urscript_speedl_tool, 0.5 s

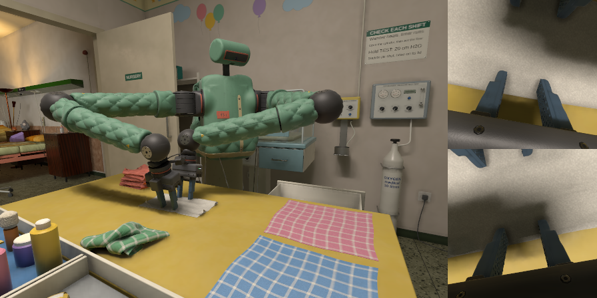R -194 304 732, 9 98 19, 90 0 -44, 40. L -153 304 818, -9 98 -18, -90 0 44, 39. Base. Camera 1143, 0 16 99, 100 2 0

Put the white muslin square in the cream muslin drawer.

speedl(in_tool([0.001, 0.005, 0.001, 0.00, 0.00, 0.00]), a=5) # right
rq_move(163) # right
speedl(in_tool([0.000, -0.005, 0.001, 0.00, 0.00, 0.00]), a=5) # left
rq_move(164) # left
set_base([0.000, 0.000, 0.000])
